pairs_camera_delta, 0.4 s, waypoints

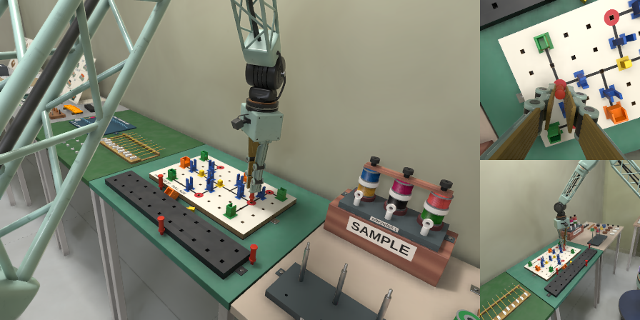R 42 72 923, -7 90 43, -34 -43 84, 17. Base. Camera 530, 7 -90 -43

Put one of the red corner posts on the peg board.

position x=+0 y=+7 z=+3 rotation rx=+0.1 ry=-2.3 rz=-1.1 grip=-8 | base forward=+0 left=+0 turn_left=+0.0
